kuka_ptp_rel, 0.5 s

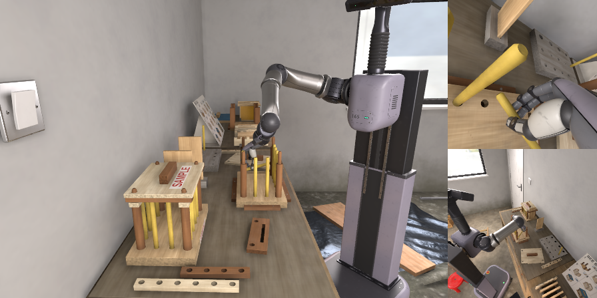R joints 112 31 42 91 87 78 -43, 527 -209 97, -2 9 -100, 14 -99 -9, 8, tips 13 31 104, 20 53 105, 6 50 105, -8 35 50. Torso joints 807. Base. Camera 1243 582 483, -57 -77 -28, -80 60 -2

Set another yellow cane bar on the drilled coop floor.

PTP_REL {A1 9.05, A2 2.05, A3 1.99, A4 2.14, A5 4.08, A6 6.45, A7 -5.64}
GRIP(0.0)
SET_thumb({thumb_x -1.5, thumb_y 0.3, thumb_z -0.2})
